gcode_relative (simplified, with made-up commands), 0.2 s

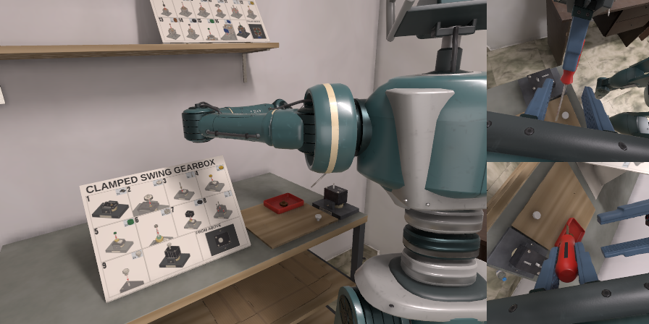R 413 76 223, 0 70 -71, 0 71 70, 22. L 410 139 247, 1 -70 -71, -100 -1 -1, 42. Base. Camera -550 346 530, 95 6 -30, 5 -100 -6

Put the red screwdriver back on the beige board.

T1 G91 G1 X0.0 Y0.0 Z0.0 A0.0 B0.0 C0.0 S0.0
